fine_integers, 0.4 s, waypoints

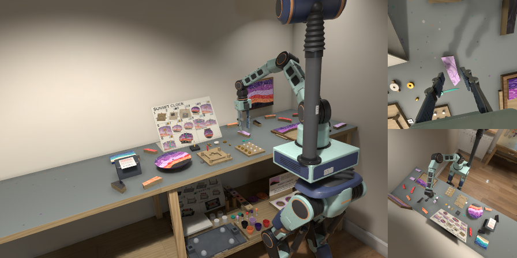R 627 -34 66, -1 0 -100, 1 -100 0, 49. Base. Camera -759 875 648, 88 -35 -33, -40 -91 -11
62714,-3416,6566,-31404,-232,208,4934,0,0,0

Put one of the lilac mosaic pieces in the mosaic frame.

62918,-3203,3715,-31332,-178,-32,4934,2,23,0
